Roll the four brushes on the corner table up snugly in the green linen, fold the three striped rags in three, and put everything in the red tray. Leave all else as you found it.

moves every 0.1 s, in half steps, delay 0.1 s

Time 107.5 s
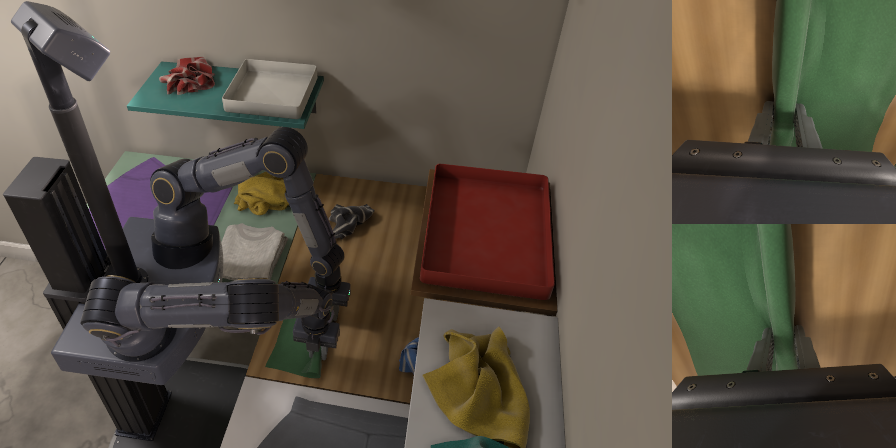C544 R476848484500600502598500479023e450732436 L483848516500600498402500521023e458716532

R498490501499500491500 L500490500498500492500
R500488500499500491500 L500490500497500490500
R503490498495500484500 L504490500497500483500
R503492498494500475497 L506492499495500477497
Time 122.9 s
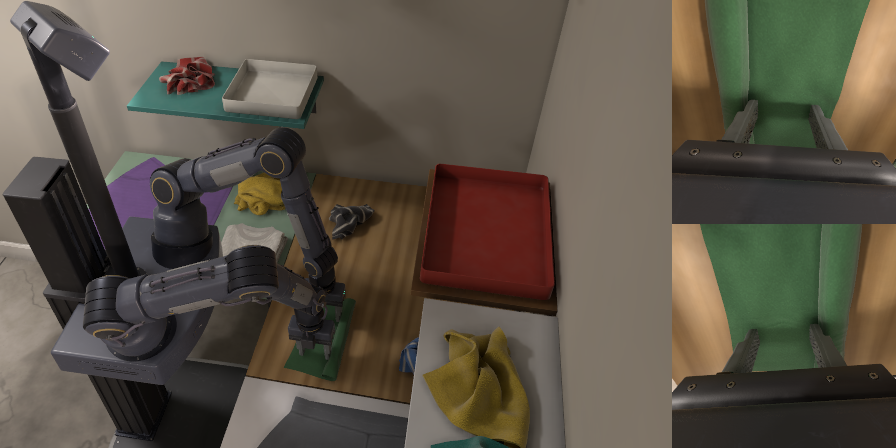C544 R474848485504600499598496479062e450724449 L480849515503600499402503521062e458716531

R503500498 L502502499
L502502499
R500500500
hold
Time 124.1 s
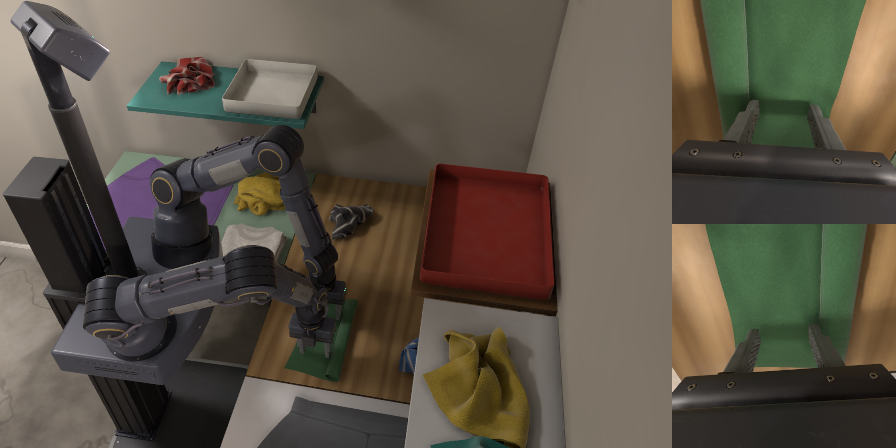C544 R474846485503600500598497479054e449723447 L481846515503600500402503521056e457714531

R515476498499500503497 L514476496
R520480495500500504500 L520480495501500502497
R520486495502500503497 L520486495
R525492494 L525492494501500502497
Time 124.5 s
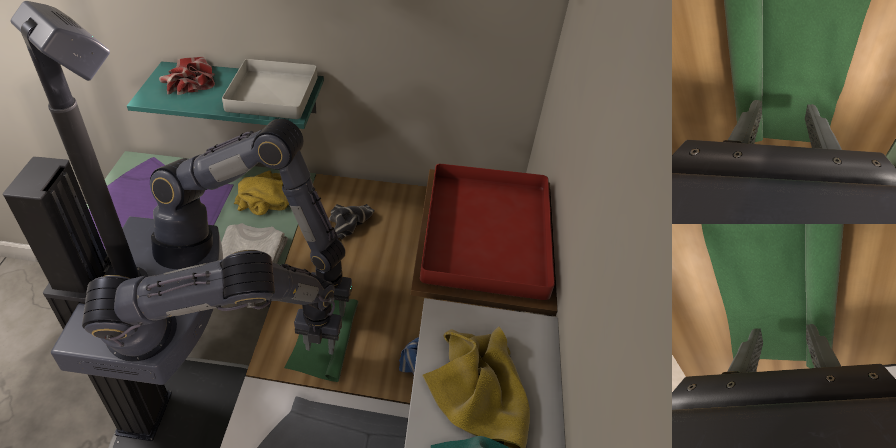C544 R478841484500600500598500479048e448722444 L485842515501600500402501521050e456712534

R529496494500500500497 L528496492
R534500491 L534500494500500500497
R537500492500500500497 L537500492
R531500493 L533500492500500500497
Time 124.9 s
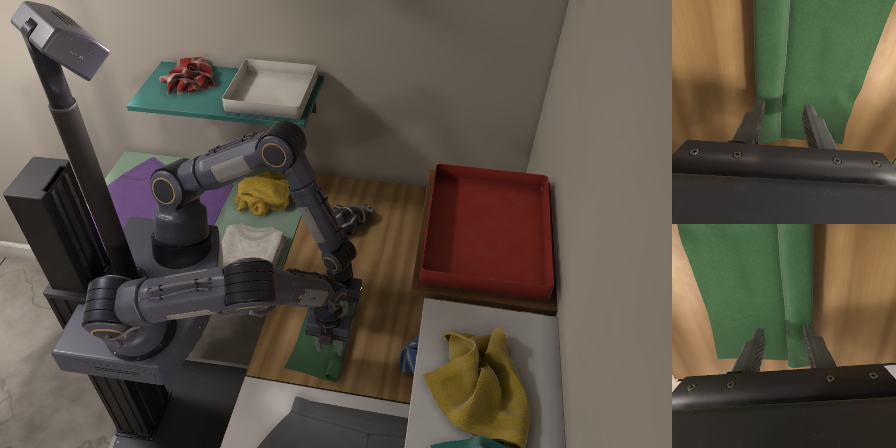C544 R485841482500600500598500479042e449725441 L491841513500600500402500521044e458714535

R523502495499500498497 L522500494
R512506497499500498500 L512504497500500500497
R506508499500500500497 L506510499
R502512499 L503514501499500498497
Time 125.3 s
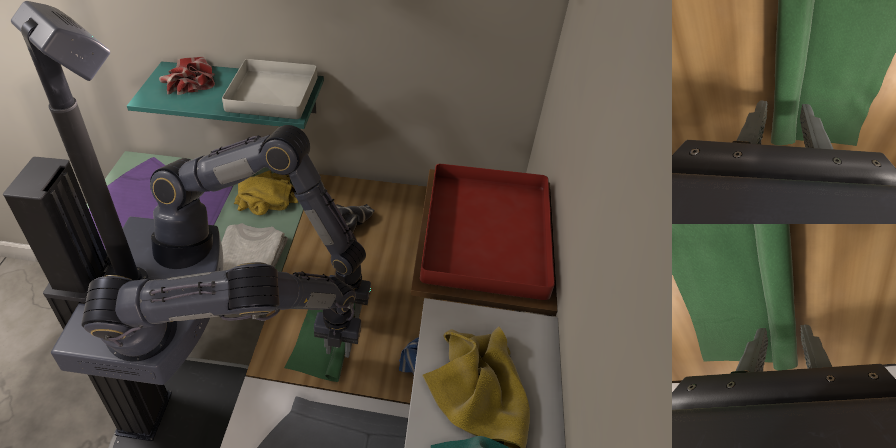C544 R489842482500600500598500479036e450728441 L496842512500600500402500521038e460717536

R500512500500500500497 L502512499
R500508500 L500506500500500500497
R500502500499500498497
L498500501500500500497
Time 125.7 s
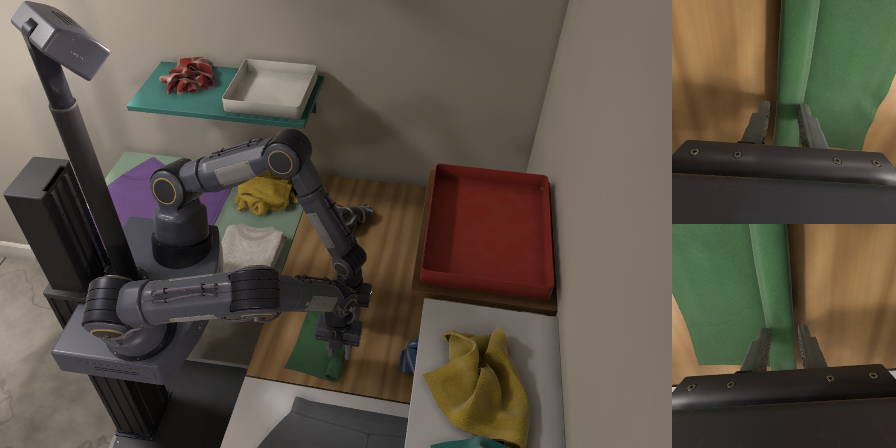C544 R490844481500600500598500479030e451730441 L497844512500600500402500521032e461719535

R498498501500500500497
L497498499500500500497
R498498501500500500497 L497498499
L497498499500500500497
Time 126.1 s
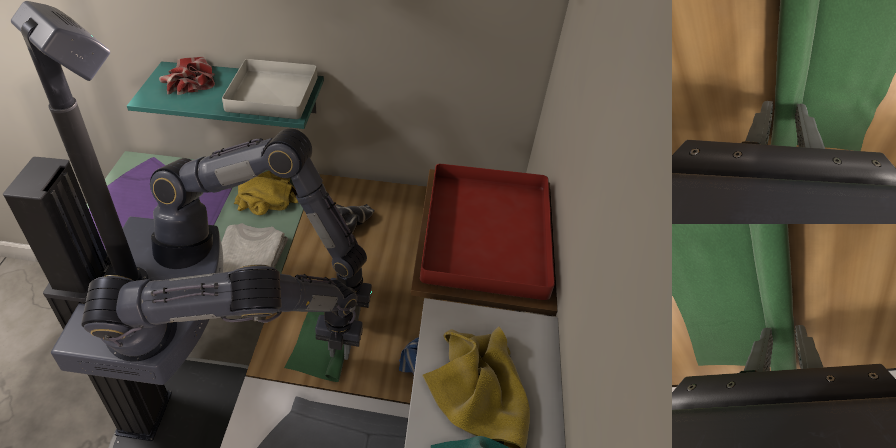C544 R490844481500600500598500479024e451730442 L497844512500600500402500521026e461720535

R497498499502500499497
L498498501500500500497
R499500498500500500497
R498500501 L498500501500500500497
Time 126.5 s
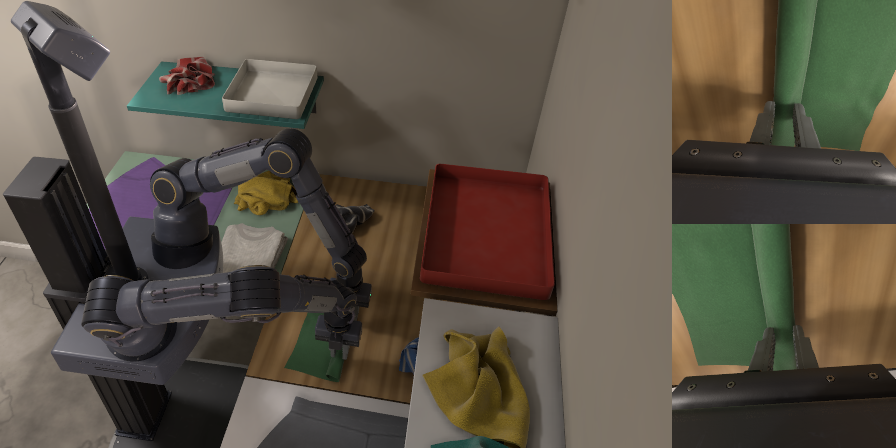C544 R490844481500600500598500479018e451730441 L496844512500600500402500521020e461719535

R498498501500500500497
L500500500500500500497
R498498501500500500497
R498500501 L497498499499500498497
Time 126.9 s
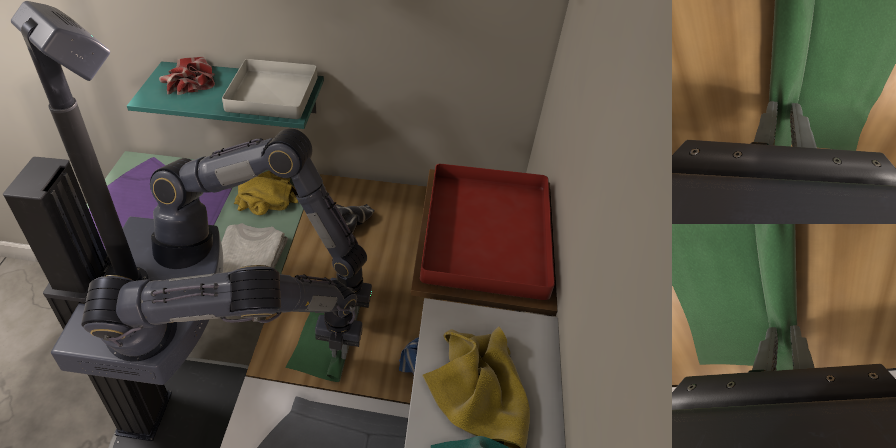C544 R490844481500600500598500479012e451730441 L497844512499600500402500521015e461720536

R498500501500500500497
L498500501500500500497
hold
hold
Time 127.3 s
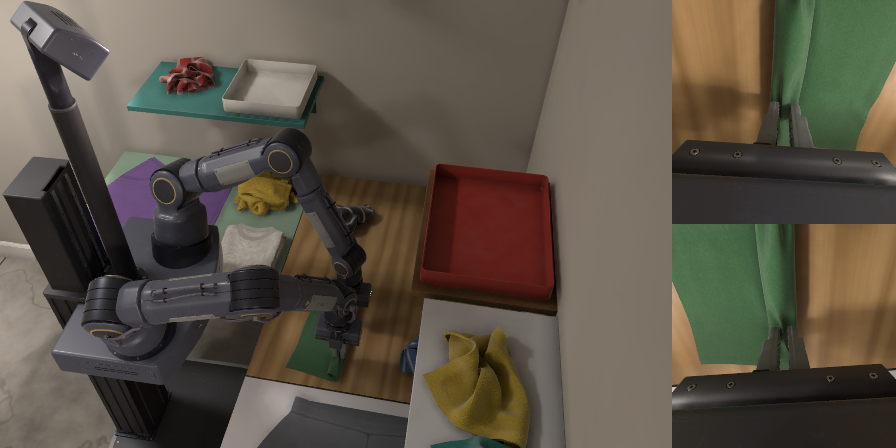C544 R490844482500600500598500479009e451730441 L497844512500600500402500521011e461719536

hold
R497504499 L498502501
R496506500499500498504 L496504500
R491506501 L492506502
R488506500500500500500 L488504503
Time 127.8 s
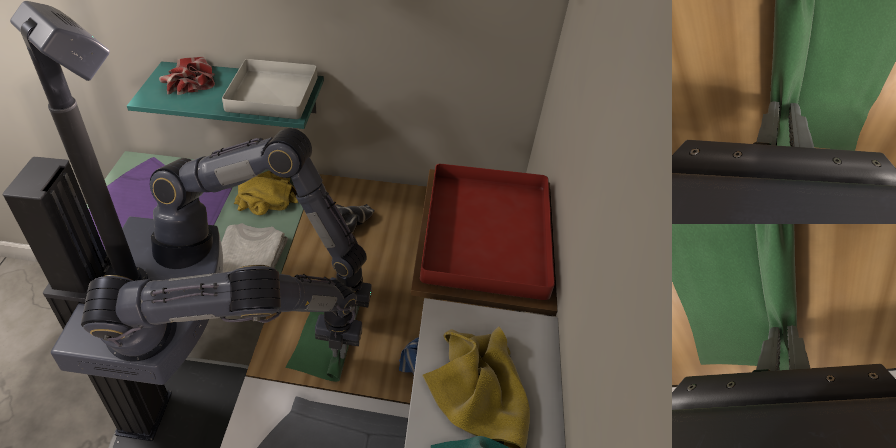C544 R490844482500600500598500479009e451730442 L496844512500600500402500521011e461720536

R487504501 L486504504
R485504502500500500504 L483504503
R485500502500500500497 L483504503
R485500502 L486502504500500500496
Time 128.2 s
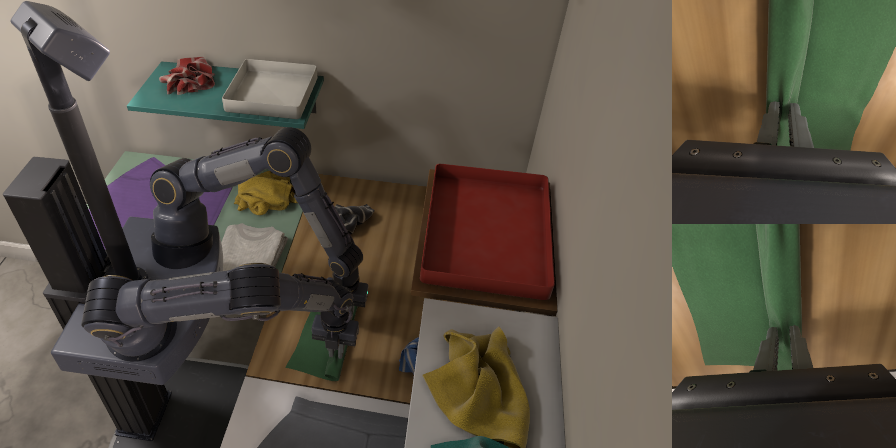C544 R487844482500600500598500480013e451729442 L494845512500600500402500521010e460719536

R485500502 L486500504
R485498502 L485500502
R486498504 L485500502
R488498503 L485500502500500500507
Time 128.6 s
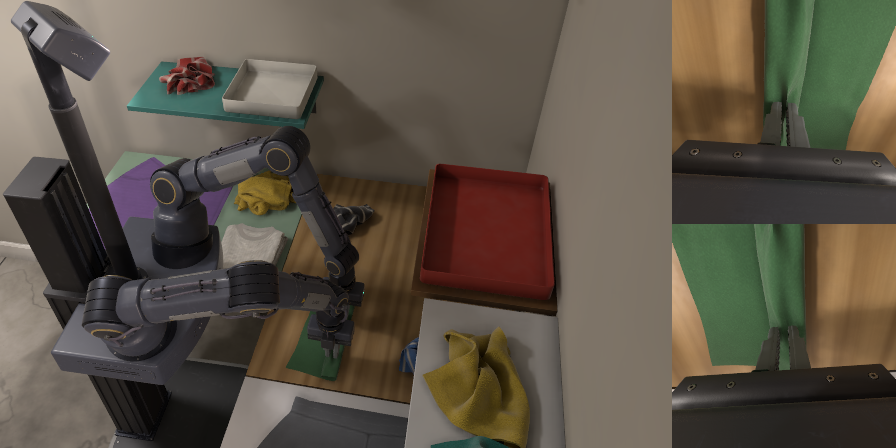C544 R485845483500600500598500479010e450728443 L491845513500600500402500521003e460718535

hold
hold
hold
hold
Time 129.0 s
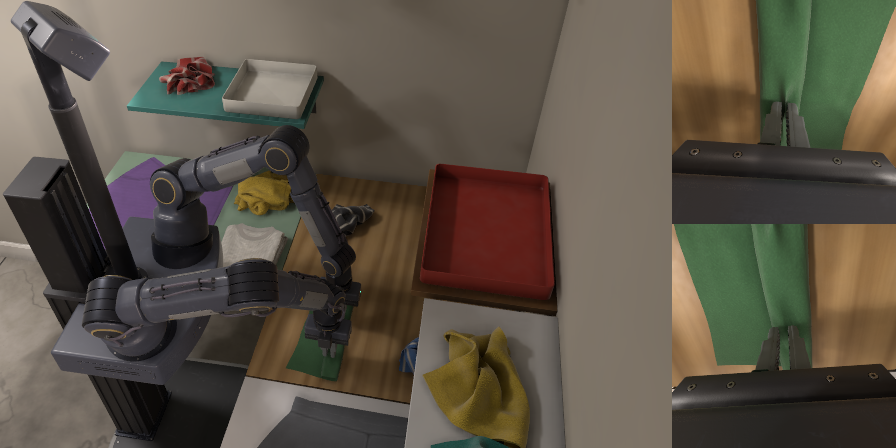C544 R483845483500600500598500479010e450727443 L490845513500600500402500521010e459717535

hold
R496492500500500500503 L496490500500500500503
R494484501500500500506 L493482500500500500506
R492482502 L493480500
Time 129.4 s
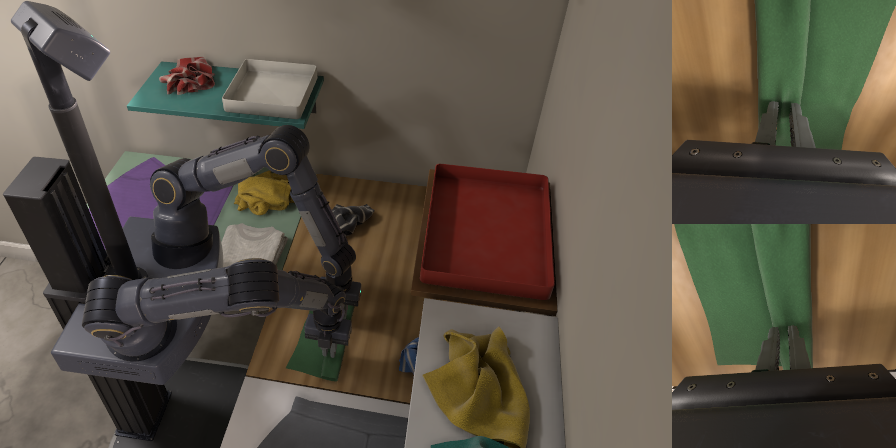C544 R483844483500600500598500479010e450727443 L490844513500600500402500521013e459716535

R489484502500500500508 L489484502
R483490503499500498500 L483490503501500497500
R475496506500500496500 L475496506500500496504
R466500506500500496500 L466500506500500496500
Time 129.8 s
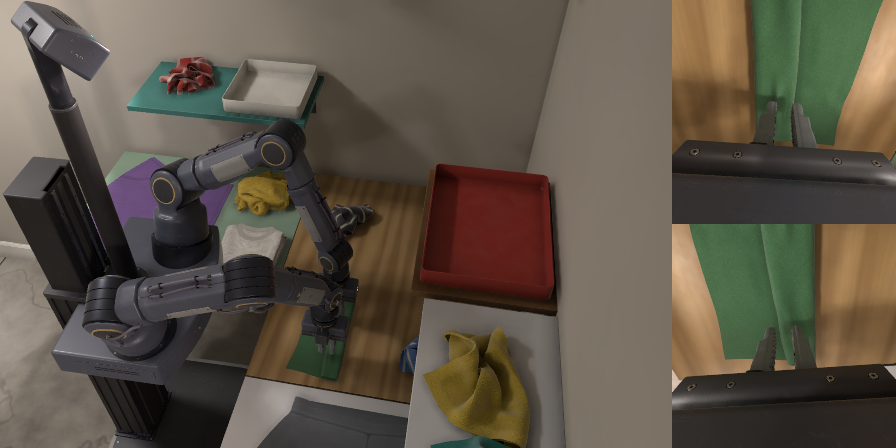C544 R481841483500600500598500479018e449723443 L488841514500600500402500521016e457713535

R462500507500500496504 L461500509500500496500
R463502508500500496500 L465500507499500494500
R469502507497500495500 L469502507
R475508506498500497500 L474508504500500496500
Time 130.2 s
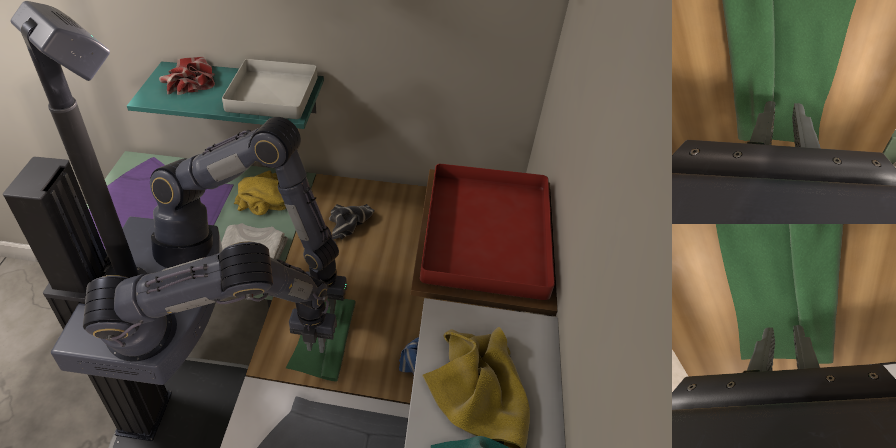C544 R474841485504600500598496479022e447719447 L480841515504600499402504521020e454710533

R481514504500500496500 L481514504
R487520501 L488520503500500496500
R491520501501500497500 L489522502
R496518500499500498500 L493518500
